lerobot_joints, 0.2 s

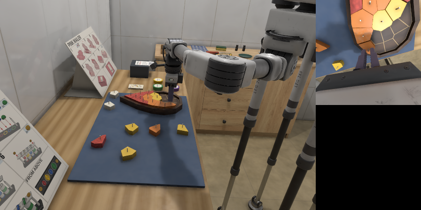R joints -26 96 90 127 85 86 109, 538 -236 79, -1 -1 -100, -51 -86 1, 13. Torso joints 644. Base. Camera 967 584 531, -36 -80 -47, -92 39 5
{"j1.pos": -25.8, "j2.pos": 96.3, "j3.pos": 90.2, "j4.pos": 127.4, "j5.pos": 84.5, "j6.pos": 85.5, "j7.pos": 109.4, "grip.pos": 11, "t1.pos": 644.1, "forward.pos": 0.0, "left.pos": 0.0, "turn_left.pos": 0.0}

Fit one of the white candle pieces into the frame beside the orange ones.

{"j1.pos": -23.4, "j2.pos": 96.9, "j3.pos": 89.3, "j4.pos": 123.3, "j5.pos": 83.3, "j6.pos": 86.4, "j7.pos": 111.0, "grip.pos": 18, "t1.pos": 644.1, "forward.pos": 0.0, "left.pos": 0.0, "turn_left.pos": 0.0}
